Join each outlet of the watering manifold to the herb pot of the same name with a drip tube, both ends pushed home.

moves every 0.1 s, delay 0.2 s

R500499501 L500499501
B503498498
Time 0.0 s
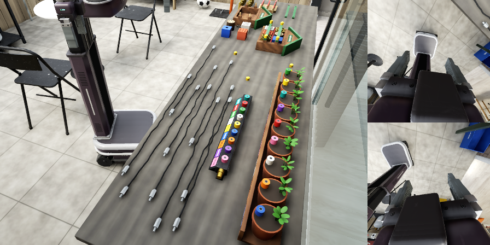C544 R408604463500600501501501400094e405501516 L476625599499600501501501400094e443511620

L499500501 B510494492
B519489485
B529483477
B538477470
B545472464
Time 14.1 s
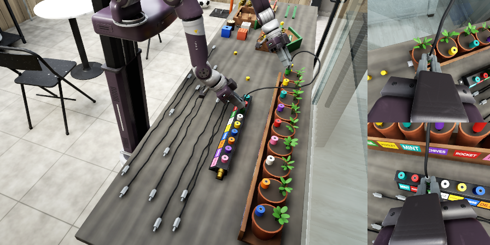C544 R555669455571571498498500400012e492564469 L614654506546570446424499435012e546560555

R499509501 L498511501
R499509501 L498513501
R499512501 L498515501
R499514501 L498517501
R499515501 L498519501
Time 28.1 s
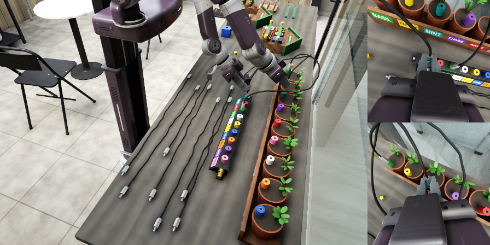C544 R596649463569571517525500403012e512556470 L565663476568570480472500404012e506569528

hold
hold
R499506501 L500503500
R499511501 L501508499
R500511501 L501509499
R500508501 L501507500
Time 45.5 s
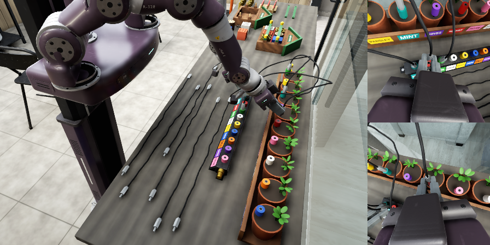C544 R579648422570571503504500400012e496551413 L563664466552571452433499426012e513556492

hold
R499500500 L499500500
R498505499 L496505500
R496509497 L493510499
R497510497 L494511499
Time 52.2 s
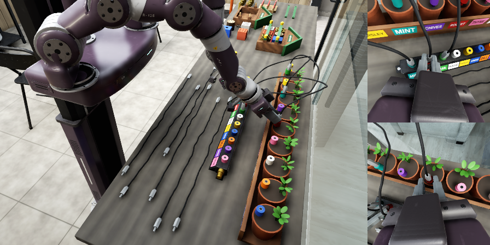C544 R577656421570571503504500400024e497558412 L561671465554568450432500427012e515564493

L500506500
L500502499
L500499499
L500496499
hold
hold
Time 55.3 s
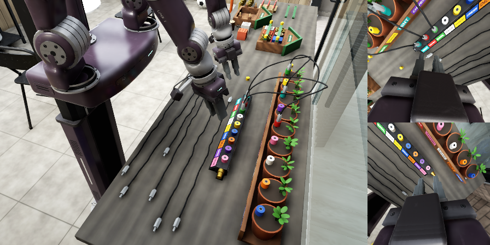C544 R521630393532595500559480422024e460520397 L546646472530595492408527470024e500528482

R472519467488491513500 L496507500517509503500e511505480
R475520468487492513500e507508496 L497509500517509503500e511509479
R478521468486493513500 L498510501517509503500
R480523469486494514500 L498512502517508503500
R482524470486495513500 L499512502516508503500
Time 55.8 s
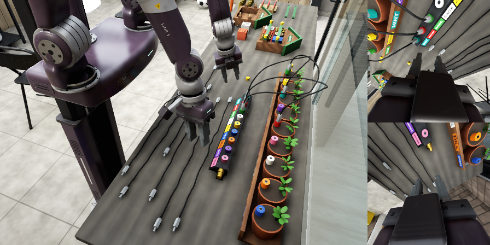C544 R507639376511598484576481438035e464523393 L545649472525595516404526495035e504531472

R485525470485496513500 L499514502516508504500
R488526471485496513500 L499515502517508504500
R490528472485496513500 L500516503517508503500
R490529473485496513500 L501516503516508503500
R491529476486496513500 L500519503516507503500
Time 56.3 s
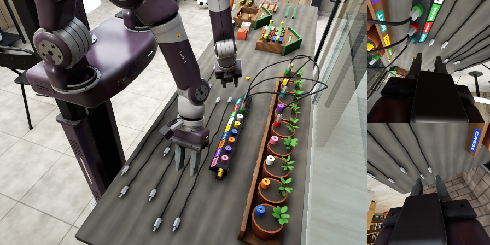C544 R498653360491592461586487450035e472538390 L545656473522588541403517516035e509541461

R493531482487495512500 L500523503515507503500
R495531488489494511500 L500525503514508503500
R497528494491494509500 L499525502511507502500
R499520498494496506500 L499519502507504501500
R499510500 L499509502503502500500
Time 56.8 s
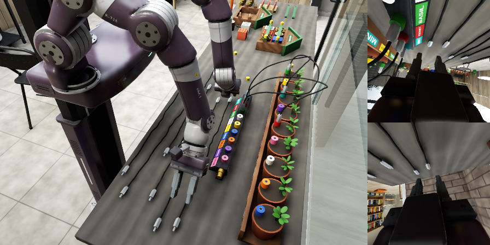C544 R495669348475576440591497459035e482561389 L546668474524575562405503532035e513559450

hold
L498499500
hold
hold
hold
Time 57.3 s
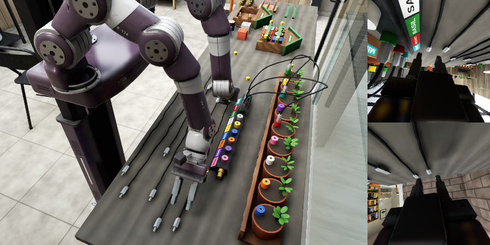C544 R494674348474571435593500463035e485568390 L545673475526571566407500536035e513566448

R500500501 L501500501
hold
hold
hold
R496504491500499500489 L503504510500500500489
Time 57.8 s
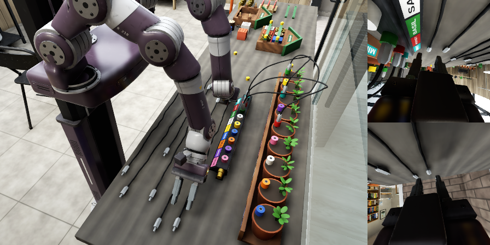C544 R495675348474571435593500463035e485569390 L546673475525571566407500536035e513566448

R492510482 L506510519
R492514481499499500500 L507515520500501500500
R493514485 L505515516
R495514490 L503514512
R496513494 L502513508
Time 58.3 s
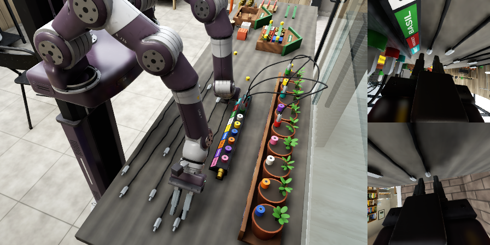C544 R492679341474571434593500464024e484572386 L548678481526571565407499537024e516570452

R498508497 L501508503
hold
hold
R499499501500500500475 L498499501500500500475
hold
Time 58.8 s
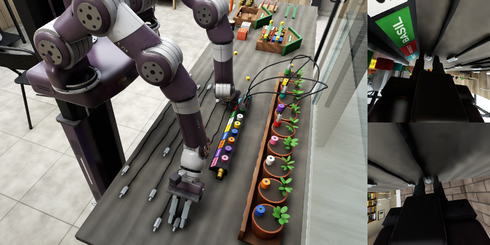C544 R491684339475571434593500464024e483577384 L549682484526571565407500537024e517575454

hold
hold
hold
hold
hold
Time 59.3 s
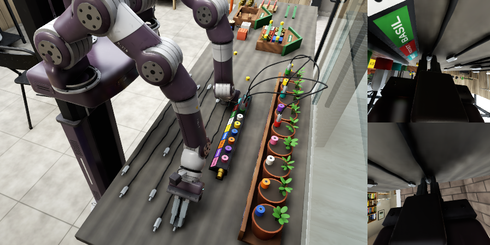C544 R491684339474571434593500464012e483577384 L549682484526571565407499537013e517575454

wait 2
R500486504502502497500 L498486498497498499500
R501471508504504495500 L497471496493496499500
R501459516508506493500 L495459498490494501500
R500453523511508491500 L493454502488492503500
R500452529514509491500e479444507 L493453508486490505500e498466512
R500455533515509492500 L493454513486489506500
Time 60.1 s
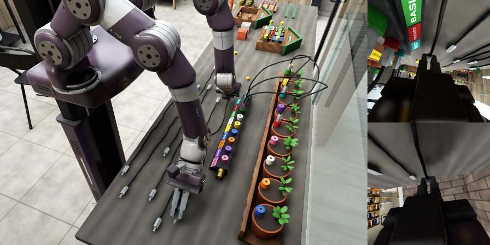C544 R492674342477576440591496460012e481565384 L548673483523576560406503533012e516562457

R501457535516509492500 L493455516485489507500
R501457536517509492500 L493456516485488507500
R500457536517509492500 L494457515486488507500
R501458535516510492500 L495457515487489506500
R503460536516510491500 L497459513486489505500
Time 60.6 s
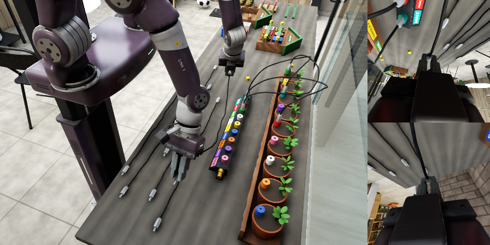C544 R493650359483592465583495445012e470536388 L545649488505591541401500514012e513534472

R506462537516510490500 L500462511485489505500
R510466538515510490500 L506466510485489504500
R514471539514510489500 L512471508485489502500
R518476540513511488500e488482509 L517477505485489500500e498496512
R522480540511512487500 L521481502485490499500
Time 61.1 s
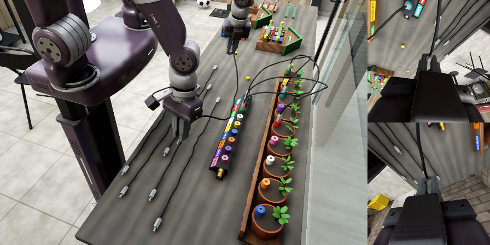C544 R496630378496600493571498430012e457517393 L544629495492598515400492494012e508517487

R526485539510512487500 L526486500484490497500
R528490539509512487500 L531492498484490495500
R532495540508513486500 L536497496485490493500
R535499539506514485500 L541501494486490492500
R538504538505514485500 L545507491486490491500
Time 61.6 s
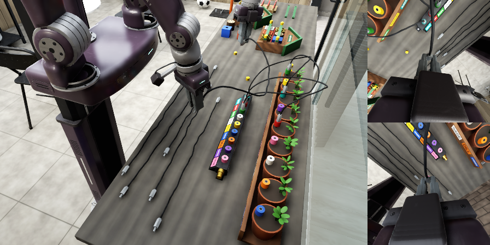C544 R508622398518598509555498416012e453512398 L557621495495599485403491478012e509517496

R540508537504514486500 L548512489486490490500
R541512536503514486500 L551515488487490489500
R542515536503514485500e531519526 L552516487487490489500
R541519536503514485500e527530528 L550518487487491489500e523536506
R537523532503514486500e524536528 L544520489487491489500e522536506
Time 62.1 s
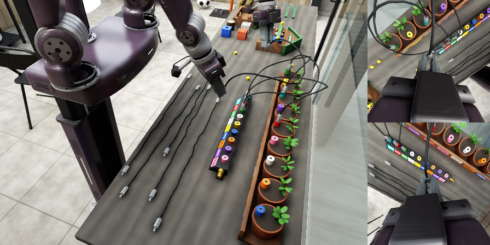C544 R528626418543590508531493405012e463516407 L582625491514591462407499462012e520530502

R528527525504511488500 L534520491489492491500
R519531518504508490500 L524521493491493494500
R511533511504506492500 L514520494492494496500
R506536505503505493500 L506520496493495497500
R502538502503504494500 L501520497495497498500
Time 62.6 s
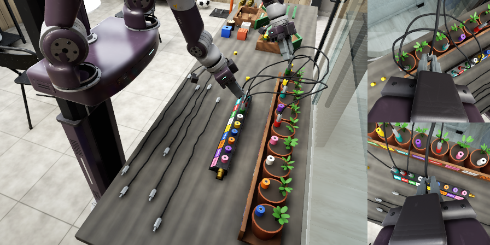C544 R545640433562578500508494400012e475534420 L604636487534578448414503449012e530548505

R500538501503503495500 L499519498496498499500
R499534500503502496500 L499517499496498500500
R499528500502502497500 L498514499496498500500
R498516500502501498500 L498507499
R498505500 L498502499
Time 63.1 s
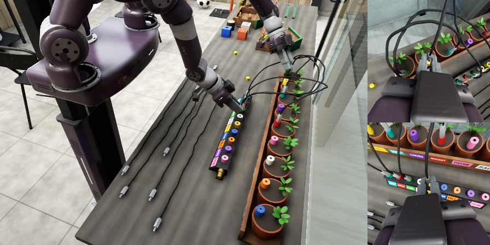C544 R548659434569572499500499400012e480554424 L606646486539572442417500444012e532559506

hold
hold
hold
hold
L498498499
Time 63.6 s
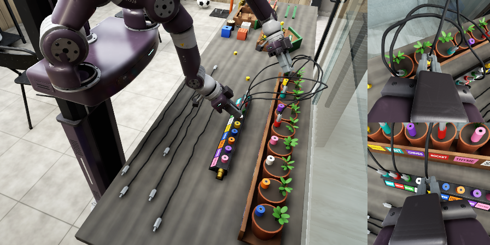C544 R547663434571571500500500400012e481558424 L606648486540570441418500443012e532561507

hold
hold
L498498499
hold
hold
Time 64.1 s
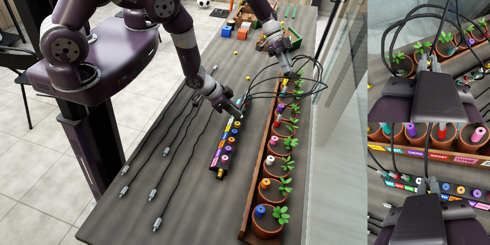C544 R547663434570571500500500400012e481558424 L606648485540570441418500443012e532561507

hold
hold
R498500499 L498499499
R497505497 L496503497
R496510495 L495508496
R497511496 L495509497
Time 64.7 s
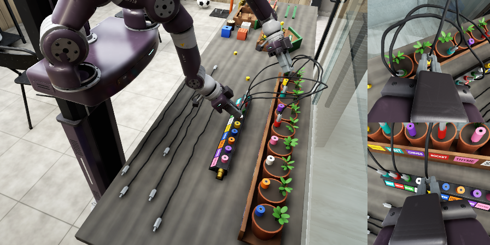C544 R547663434570571500500500400012e481558424 L606648485540570441418500443012e532561507

R498509497 L497507498
R499507499 L498506499
R498506499 L498506500
R498503500 L498503500
hold
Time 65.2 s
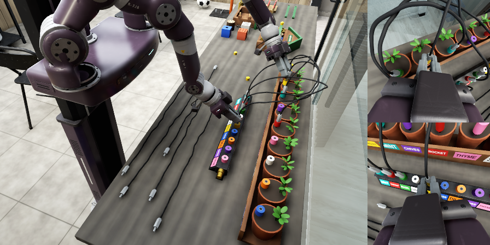C544 R547669433570571500500500400012e482563424 L605653484540570441418499443012e533564506

R499501499
hold
hold
R499503499 L498504499
R499505499 L498507499
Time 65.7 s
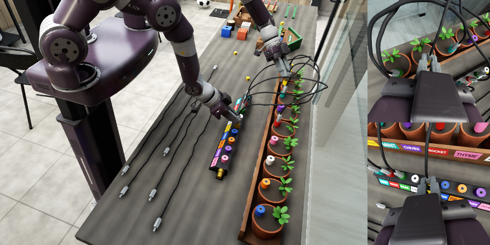C544 R547669433571571500500501400012e482563424 L605653484541570441418500443012e533565506

R499507499 L498509500
R499508499 L498511500
R499509499 L498513500
R499511499 L498515500
R499512499 L498518500
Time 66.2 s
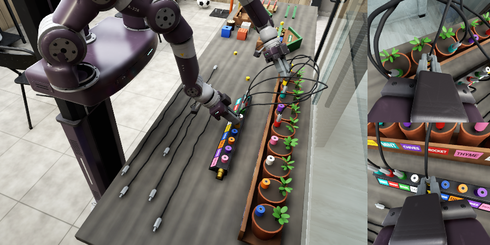C544 R546670433572570500500501400012e483565424 L605654484541569440418500443012e533567507

R499513499 L498519500
R498512499 L498518500
R498513499 L498520500
R498512499 L498519500
R499511499 L498517499
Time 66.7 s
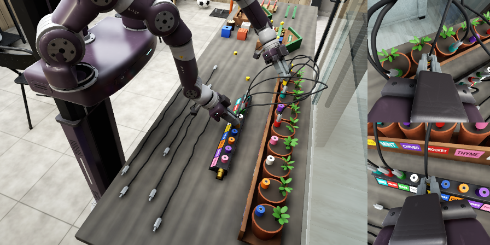C544 R546672433573569500500501400012e483567424 L605656485542567439418501443012e533570507

R499507499 L498512499
R499504499 L498506499
R499501499 L499501499
R499498499 L499498498
L499497498
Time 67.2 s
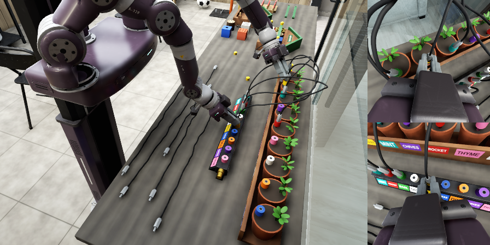C544 R546672433572570500500500400012e483566424 L605656485542568440418500443012e533569507

hold
hold
R499498499500500500512 L499497499500500500512
hold
hold
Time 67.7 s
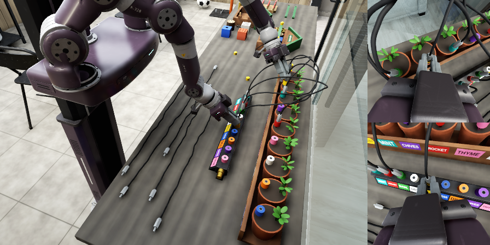C544 R547672433570571500500500400012e483565424 L605656485540570441418499443012e533567506

hold
R494493500499500500500 L496493503501500500500
R486482500499499501500 L492483510502501500500
R479473500498498503500 L486470518504502500500
R475467500497497504500 L481461524506503500500
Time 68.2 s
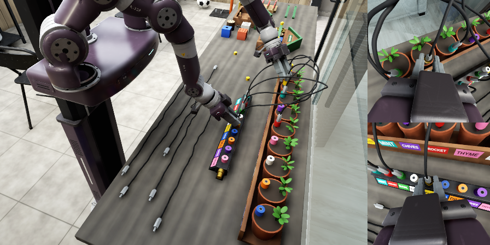C544 R546670433570571499500500400024e482564424 L604654485540571441418499443024e533565507

R476467500496496506500 L480456527508503501500
R481471499495495508500 L480455527509504502500
R484476496494493510500 L478459524511506503500
R483480490494490512500 L474467519514507505500
R481485484495488513500 L471478510515507507500
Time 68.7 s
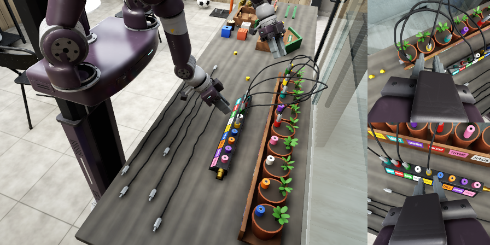C544 R535655433564577499506494400024e476545423 L596635497537577448415505447024e525544511

R481491479496487514500 L469490500515507509500
R481495477496486514500 L469498495516508509500
R482497476496486514500 L470501493516508510500
R481498475496486514500 L470502493515507510500
R481498474496486514500 L470503493515507509500
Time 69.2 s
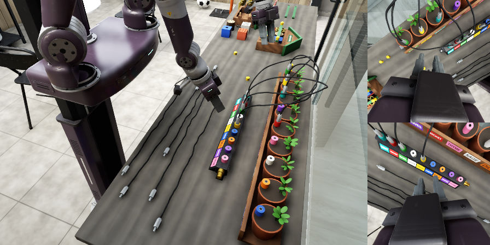C544 R527648425544590504530489405024e473533415 L581626501521592466409506460024e518528506

R480499472495487514500 L470504493516508508500
R478500469494487514500 L470506492516508507500
R477503467493487514500 L471509490516508506500
R476504465492488514500 L470511488516509505500
R476505462490489513511 L471513487516509504511
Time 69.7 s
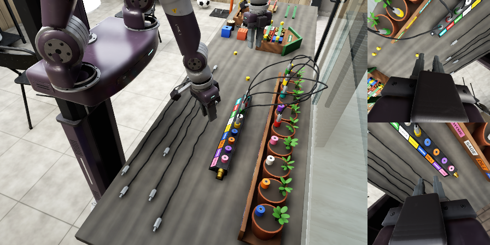C544 R517647411520598504554493416024e475528406 L566628498504600492404501474024e515522496

R475506460489489513500 L471515487516509503500
R474508459488489513500 L472517486516510501500
R473510458487490513500 L473520484516511500500
R474511456487490512500 L474523483515511500500
R474512454486490511500 L475525483514511499500
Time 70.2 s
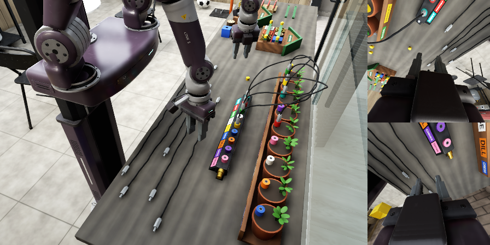C544 R505650392497599490572495431035e478529399 L552636491498598521400500490035e513523483

R473514453484491510500 L476527483514511498500
R472515452483492509500 L476529482514512497500
R473516452483492509500 L478531481513512496500
R474518452483491509500e502518493 L479532480513513495500e493537458
R476521457484491509500 L482534482512512495500
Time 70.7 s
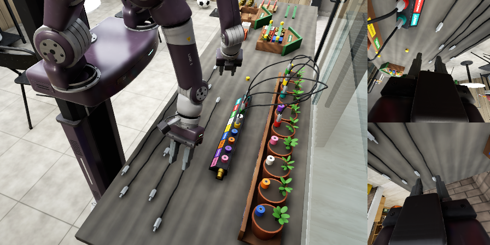C544 R492657368482592464584495445035e479539393 L540650482508588546401502512035e511534465

R482526466485492509500 L487536486512511497500
R488527478487493508500 L492534493511509498500
R493525489491493508500 L495529498510507500500
R497518496494495506500 L497520501507504500500
R498509500
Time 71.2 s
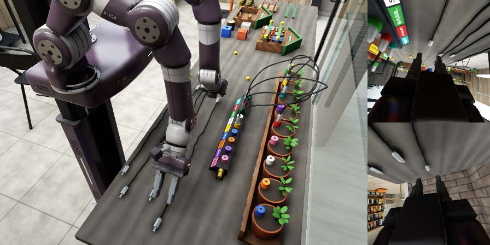C544 R481670349476576439591497459035e483558387 L533668473524574563406503533035e508557445

hold
L499499500
hold
R498502495500500500489 L502503505499500500489
R495507487 L507507515499500501500
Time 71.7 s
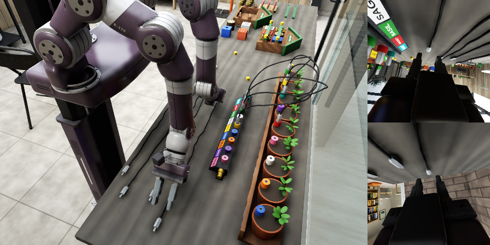C544 R481675347474571434593500463035e484565388 L532673473526570566407500537035e507565442

R493511482 L508512521
R493513483 L507515520
R494514487 L505515516
R495514492 L503514510
R497510496 L501511506499500500500
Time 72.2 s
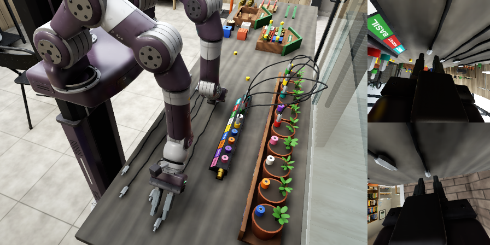C544 R479679341474571435593500463024e483569382 L535678480526571566407500537024e511569447

R499505499
hold
hold
R499498501500500500475 L499499500500500500475
hold
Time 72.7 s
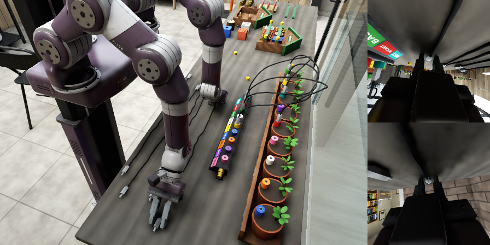C544 R478684339474571435593500463024e483574380 L536683483525571565407500537024e513573450

R499499500
L499500501
hold
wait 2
R501486504501502497500 L498486498497499499500
R502472507503505494500 L497472495493497499500
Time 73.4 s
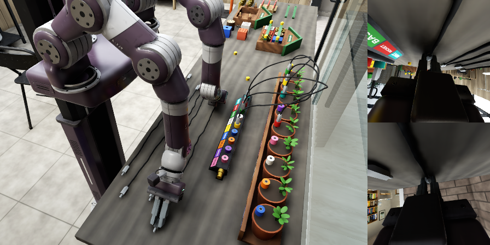C544 R477684338474571435593500463012e483574380 L536683483526571565407500537012e513573450

R502461510505508492500 L496462493488496498500
R503456511507511490500 L496458493484496498500
R504458510508513490500 L497460494482497499500
R504464509508513491500 L498466496481498499500
R505467508508513492500 L499469496481499499500
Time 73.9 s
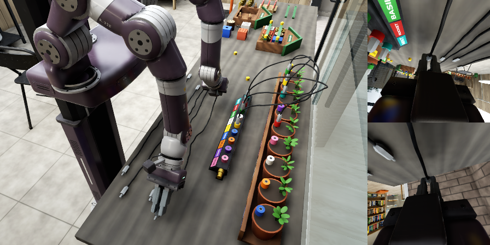C544 R479669342477578442588492454012e479556381 L535669480525580554406508532012e510554454

R505467508508513492500 L498469496480499499500
R504467508509513492500 L498469497480499499500
R504467509509513491500 L498468497481499499500
R505467509509513491500 L498468496481499499500
R505467509508513491500 L499468496481499499500
